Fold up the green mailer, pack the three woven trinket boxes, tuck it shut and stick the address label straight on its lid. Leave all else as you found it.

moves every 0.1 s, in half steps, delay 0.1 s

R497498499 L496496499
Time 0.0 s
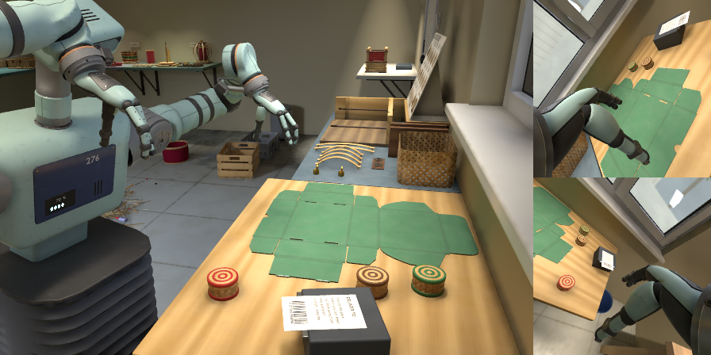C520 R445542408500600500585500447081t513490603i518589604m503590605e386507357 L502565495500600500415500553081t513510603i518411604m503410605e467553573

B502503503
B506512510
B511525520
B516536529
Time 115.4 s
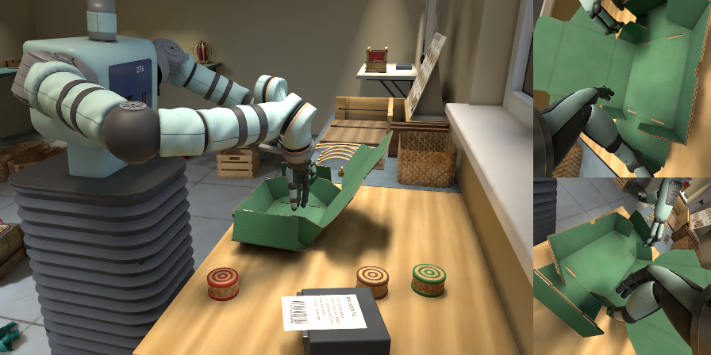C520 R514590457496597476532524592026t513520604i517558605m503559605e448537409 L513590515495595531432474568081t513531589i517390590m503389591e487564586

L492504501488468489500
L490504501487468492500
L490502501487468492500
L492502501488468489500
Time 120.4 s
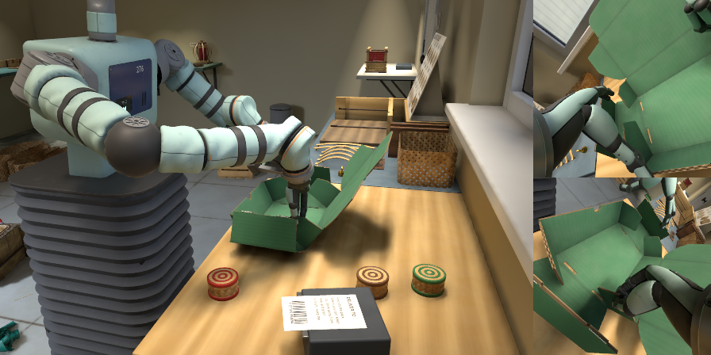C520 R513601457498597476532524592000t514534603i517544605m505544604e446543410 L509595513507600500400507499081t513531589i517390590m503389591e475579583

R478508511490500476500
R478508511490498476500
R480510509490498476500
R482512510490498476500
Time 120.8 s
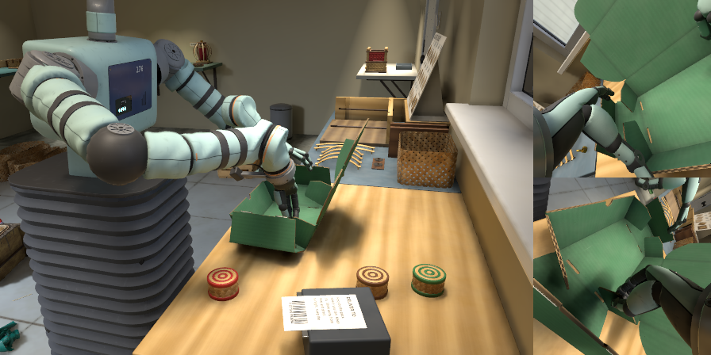C520 R510603459515594469536524590000t514534603i517544605m505544604e441545405 L508595513507600500400507499081t513531589i517390590m503389591e475579583

R482512510490496476500
R482514508491496478500
R485516507491498480500
R489512506494500487500
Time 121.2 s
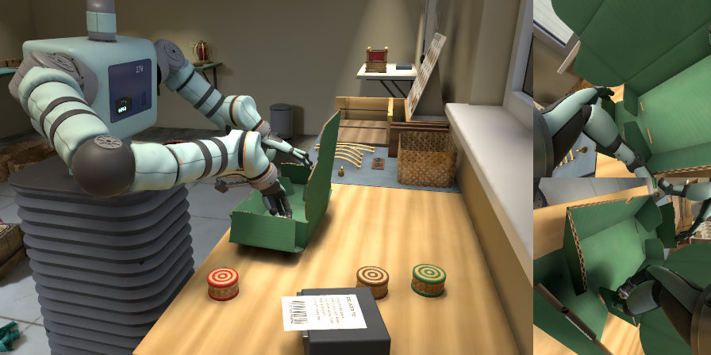C520 R507605460533587463539524589000t514534603i517544605m505543604e436550403 L508595513507600500400507499081t513531589i517390590m503389591e475579583

R494506502496500495500m499494497
hold
R498502501
hold
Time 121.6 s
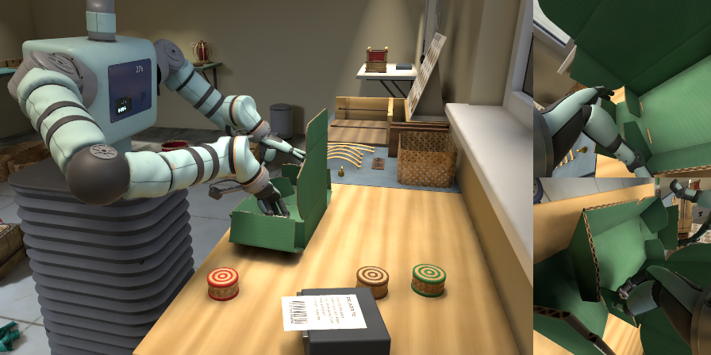C520 R506606461539583460540523589000t514534603i517544605m503543604e434552403 L508595513507600500400507499081t513531589i517390590m503389591e475579583

L491506499500500494500
L479524494501500483500
L484530490499500484500
L507520489498500494500
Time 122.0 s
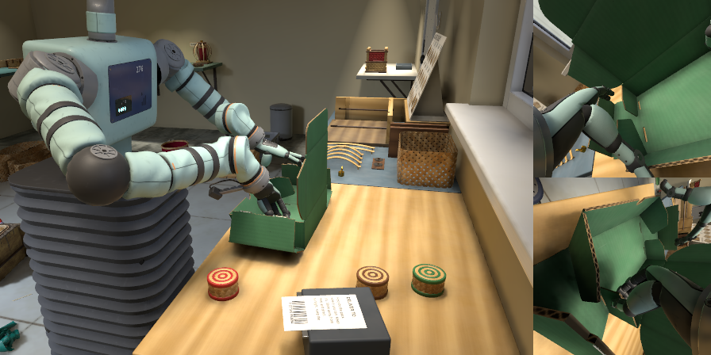C520 R506606461538583460540523589000t514534603i517544605m503543604e434552403 L506599512514599501401514499081t513531589i517390590m503389591e474580583

L522512491500500506500
L525512492500502513500
L517514495499502515500t499499500
L510518497500500515500
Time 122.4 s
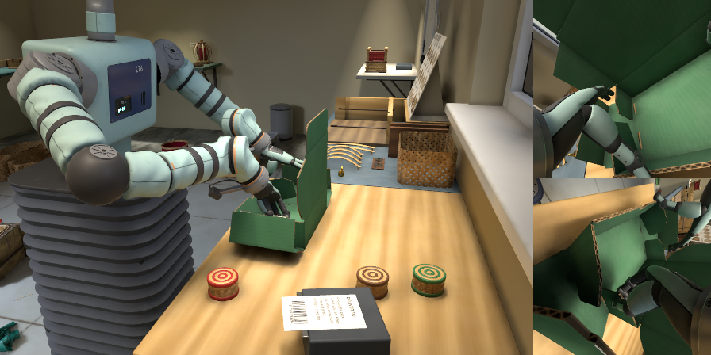C520 R506606461539583460540523589000t513534603i517544605m503543604e435552403 L510601510509600500400509500081t512532589i517390590m503389591e477578583

L504518501501500510500
Ri499482491m501495498 Lt501499501
L501510502499498498500
Li500501500
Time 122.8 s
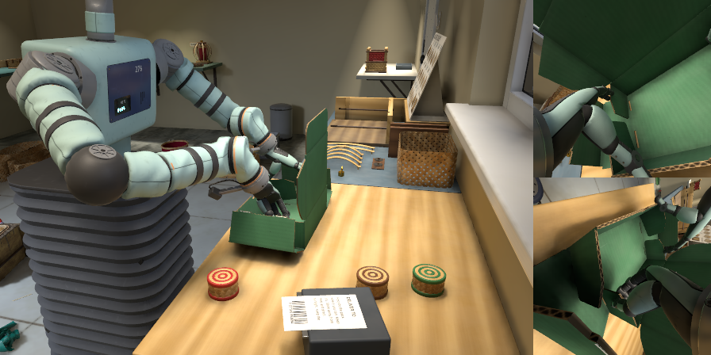C520 R506606461539583460540523589000t513534603i517544605m504543604e435552403 L511603510500600500400500500081t512532588i518389590m503389591e477577582

Lt502499501
Rt501513495i499491496m500497499 L503510503t501498502i500503502m500501500
Rt500501500i499500500m499500500 L505508503501500496500t501494505i500506504m500503501
Rt500499500i500501500m500501500 L505508503t501489508i500510506m500505502
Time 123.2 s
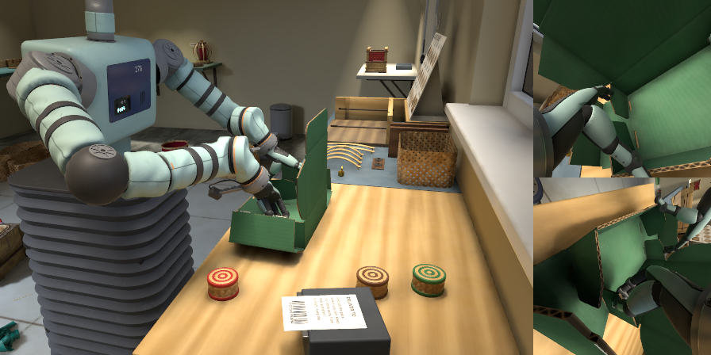C520 R506606461539583460540523589000t513533604i517545605m504543604e435552403 L511603510500600499400500500081t512532588i518390589m503390591e477577582

Rt500499500i501502500m500502500 Lt501486510i500511507m500505503
Rt500499500i501502500m500503500
Rt500498500i500503500m500503500
Rt500492500i500509500m500509500
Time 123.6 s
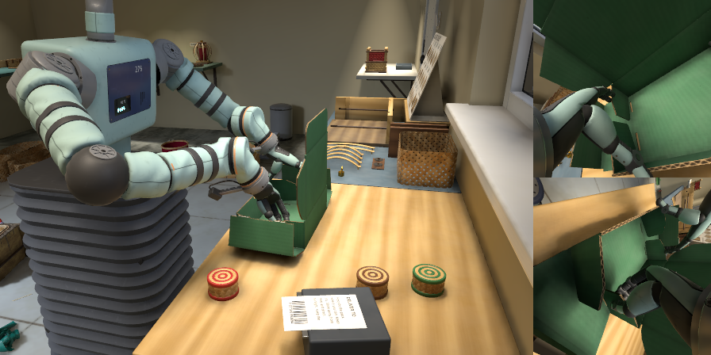C520 R506607461538584460540524589003t513531604i518547605m504546604e435552403 L511602510501600500400501500081t512531589i518393592m503394593e478577582

Rt500492500 Lt500490508i500507504
Rt500494500m500507501 Lt500494505i500504503m501499500
R504498501t500498500 Lt500496503i500502502m501498499
R504500501 Lt501497502i500503502
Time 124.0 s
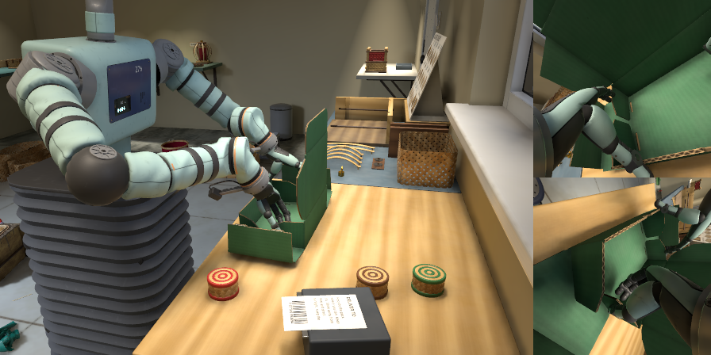C520 R506607461538584460540524588019t513523604i517555605m504554605e435552403 L511603510502600500400502500081t512529591i518392592m503394593e478577582

hold
Lt501498502i500503502m500499500
Lt501499501i500502502
R498490501t500497500i500503500m500503500 Lt501500500i500501501
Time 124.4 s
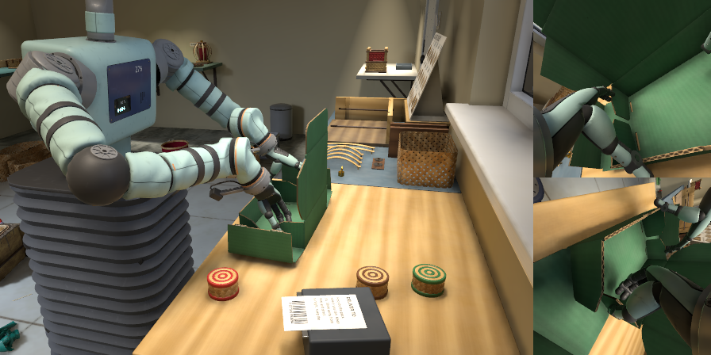C520 R506607461538584460540524588020t513523604i517556605m504555605e435552403 L511603510503600500400503500081t512529591i518392591m503392593e478577582

R494454495504500501500t500491500i500509500m500509500
R489420491509502503500t500486500i500514500m500514500 Lm501500500
R486422490521502508500t500483500i500517500m500517500
R487442492531502511500t500482500i500517500m500517500 Lm501500500
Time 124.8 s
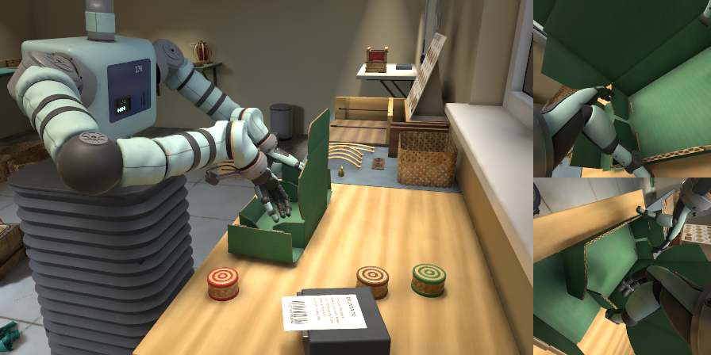C520 R504596460536586465540520589040t513513604i518566605m504566606e434547400 L511603510503600500400503500081t512530591i517390591m503391592e478577582

R489456491535504512500t500484501i500518500m500518500 Li500503502
R489464493537504511500t500486500i500512500m500516500 Lt500498501m501501500
R489470493535504512500t500490498i500507499 Lt500497502i500504502
R489474493535504512500i500503499 Li500505503
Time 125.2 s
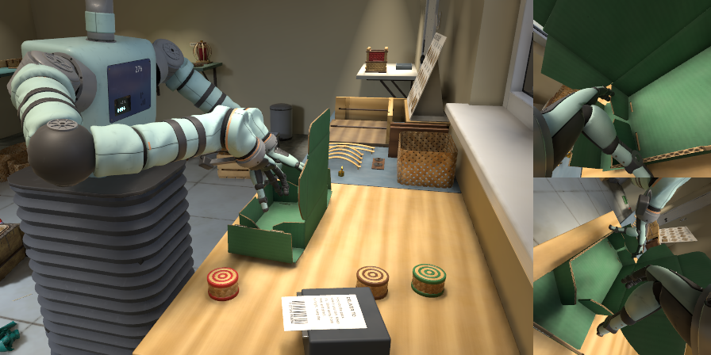C520 R501587458528595489542499591080t513494605i518586605m504587606e428540394 L511603510503600500400503500081t512530590i517390591m503391592e478577582

R489476493537502509500 Lt501496503m501502501
R488478489537502509500
R487482485537502509500
R485492480535502506500
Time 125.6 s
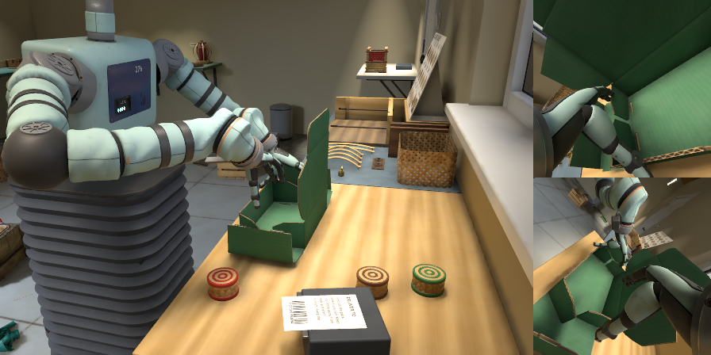C520 R498582457520597515545477587081t513490603i518588605m504590606e421541391 L511603510503600500400503500081t512530590i517391591m503392592e478577582

R481514466535500499500
R477538455534500494500
R484558461530502488500
R491568480525504486500
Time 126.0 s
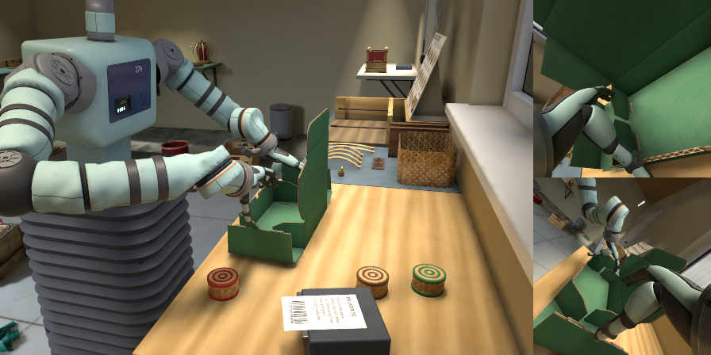C520 R494587449522589539544455577081t513490603i518588605m504590606e410550390 L511603510503600500400503500081t512530590i517391591m503392592e478577582

R496570495519506488500
R499562504516504491500
R502536506508502493500
R501512504
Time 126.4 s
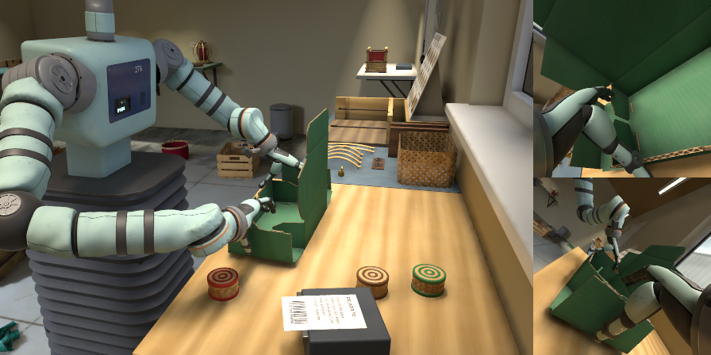C520 R494601448531580551542440568081t513490603i518588605m504590606e403567397 L511603510503600500400503500081t512530590i517391591m503392592e478577582

R501500502500500500500
hold
hold
hold
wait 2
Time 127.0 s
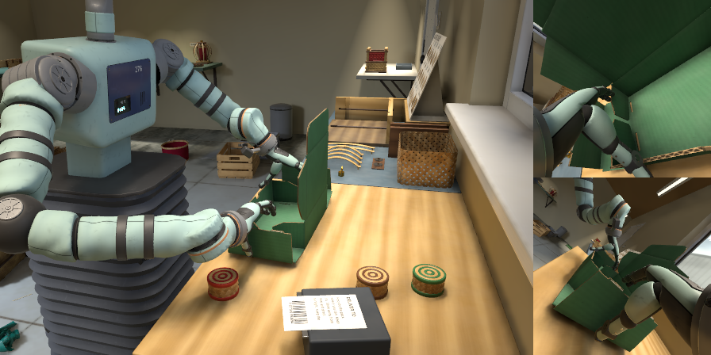C520 R494602448532580552542440568081t513490603i518588605m504590606e402569398 L511603510503600500400503500081t512530590i517391591m503392592e478577582

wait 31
R499514504512500492500
R501528508523500486500e488564550
R502520514516502491500e494552542
R504502520501502497500e502520518
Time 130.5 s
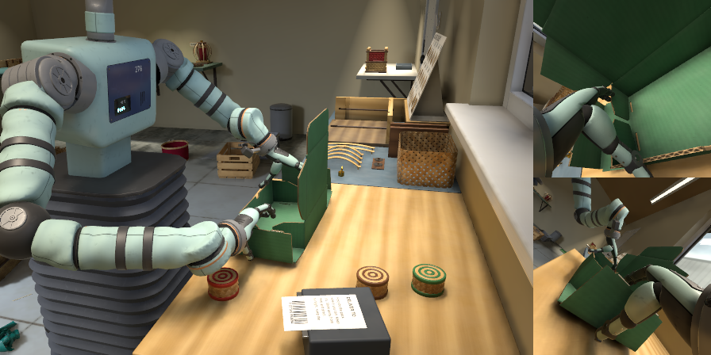C520 R494605449535573558538432562081t513490603i518588605m504590606e401576403 L511603510503600500400503500081t512530590i517391591m503392592e478577582

R507488521494498502500e508500504
R509478520493496504500e513492496
R507476521492496507500t501503501e516488491
R505476523493494504500e520484490
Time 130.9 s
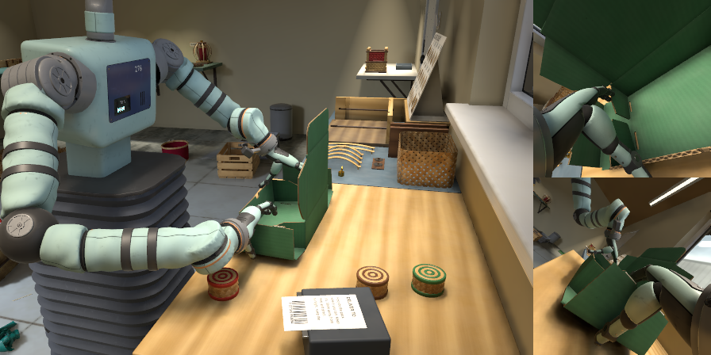C520 R495604453535574558538433564081t511487602i518588605m504590606e402578405 L511603510502600500400502500081t510530590i518391591m503392592e478577583

R506472525497490503500t503505502e523484493
R506472525498490501500
R504482518500494500500t503505502 Lt503496503
Li500501501
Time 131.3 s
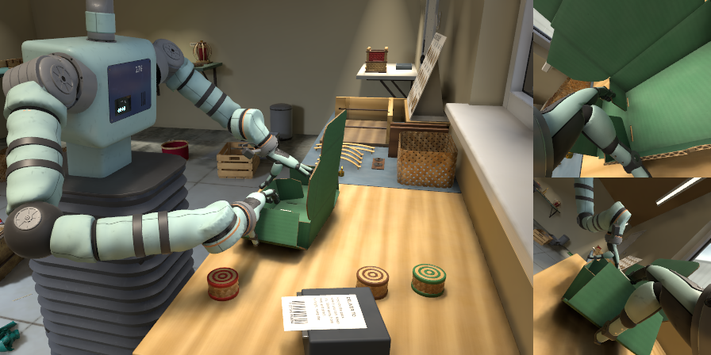C520 R496599457529577557535436568081t512488603i518588605m504590606e407575403 L512604510502600500400502500081t510530590i518395593m503392593e478577583

R499496503t502504501 Li500501501m500501501
Lt502496503
Lt502498502
Rt501502500 Lt502499501i500499499
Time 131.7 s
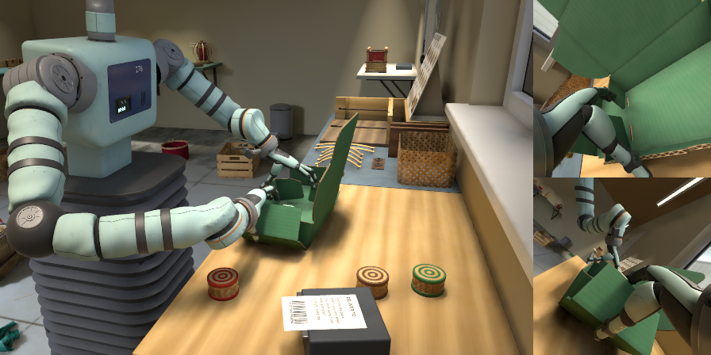C520 R496598458529577557535436568081t514491604i518588605m504590606e407574403 L511604510501600500400501500081t511528592i518396594m503393593e478577583

Lm500499500
Rt500501500 Lt502500500
Rt500501500 Li500499499
hold
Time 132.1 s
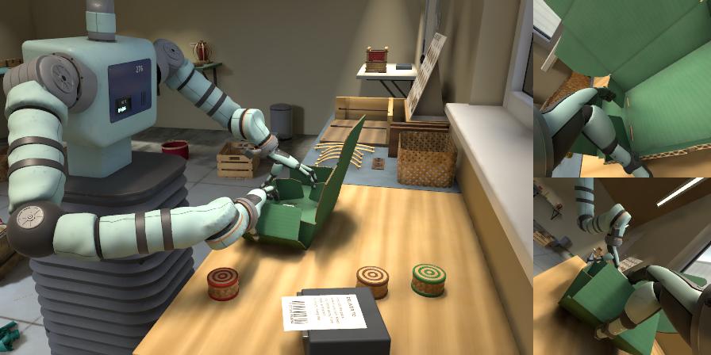C520 R496598458529577557535436568081t514492603i518588605m504590606e407574403 L512604510501600500400501500081t511528592i518395593m503392593e478577583

Rt500501500
Rt500503500 Li500499500
hold
Lt502500500
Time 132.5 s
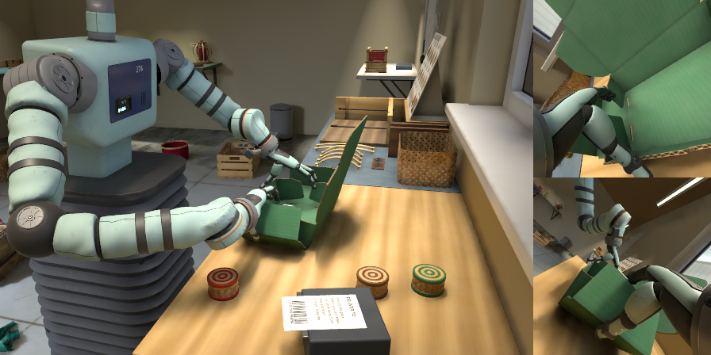C520 R496598458529577557535436568081t513492603i518588605m504590606e407575403 L512604510501600500400501500081t511529592i518394593m503392593e478577583

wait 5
Rt501501501
hold
Lt502500500
hold
hold
hold
Rt501501500
hold
hold
hold
hold
Rt500501500
hold
hold
hold
R502512493498512501500t500503502i500499501m500499500 L499490503
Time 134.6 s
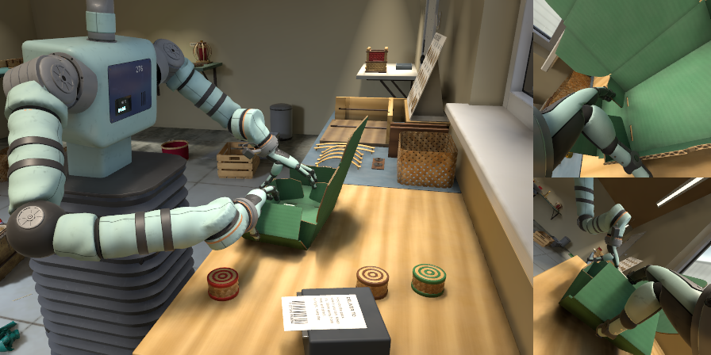C520 R496598458529577557535436568081t513494603i518588605m504590606e407574403 L512604510501600500400501500081t511529591i518393593m503392593e478577583

R505524482494522502500t500506502i500493501m500493500 L499480503t502500500i500499499m500499499
R494508468493518504500t499504501i500488501m500488500 L499472504501502496500t501501499i500498498e508492499
R486480462491510505500t499500500i500488500m500489500 L498468507500504494500t500502498i500497497m500498498e510488505
R488448475486502509500i500490500m500489500 L499468511500506494500m500498498
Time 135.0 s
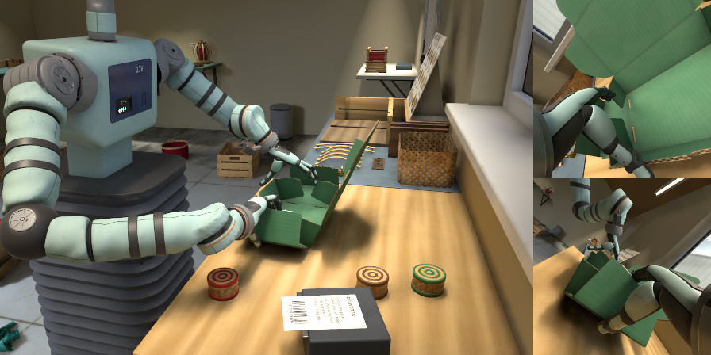C520 R497601453533579551543439566072t513497605i518581606m504583606e403574402 L512601510502600500400502501081t513529591i518393592m503391593e478576583

R496424495481496512500i500490500m500489500 L500470513500506494500
R504424513476494516500i500489500m500488500 L499482511
R508432527474494517500i500489500m500488500 L500494506499502498500
R513446536472494517500t500502500i500499499m500497499
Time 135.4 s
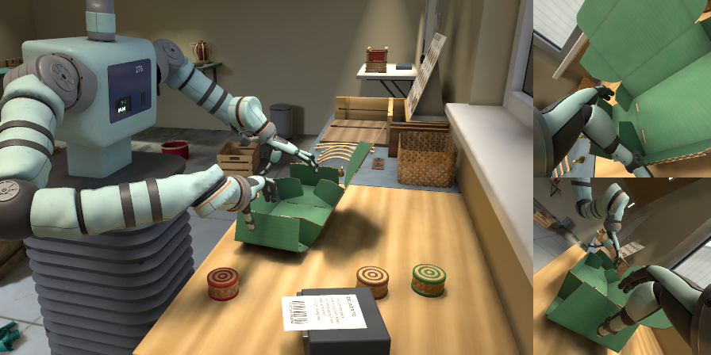C520 R496588451526588540548453574061t512495605i518567606m504569606e407559393 L512595512507600500400507504081t513531589i518390590m503389591e479575585

R519458540470494518500t500512501i500496499m500499499
R522474531469494516500t500501500i500496500m500497500
R529488518468492512500t500504499i500496500
R532498509469490510500t500507499i500498500m500495500
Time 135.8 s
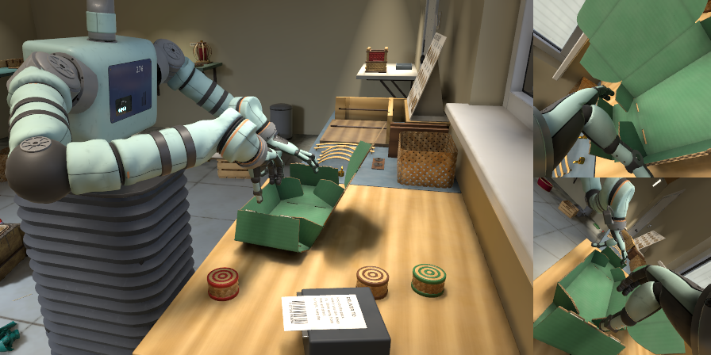C520 R500580457512597519549477584049t512501605i518561605m504564605e422545392 L512595512507600500400507505081t513531589i518390590m503389591e479575585

R534504502469488510500t500509500i500499500
R534506500468488510500t500511500m500498500
R534506500468488510500t500512500
R534512500467488508500t500511500
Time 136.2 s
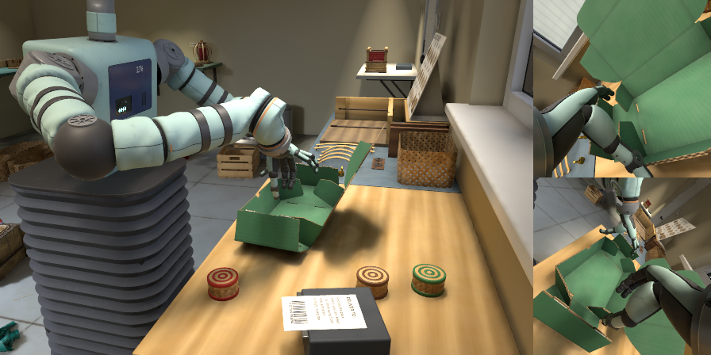C520 R507581457503600496542502591038t512509605i517559605m504559605e436539399 L512595512507600500400507505081t513531589i518390590m503389591e479575585

R530520501469490508500t501509499i500493499m500496499
R517532501480494504500t500502500i501500500m500499500
R504540501t500505499i500498500m500499500
R498528501t500501500i500503500m500502500
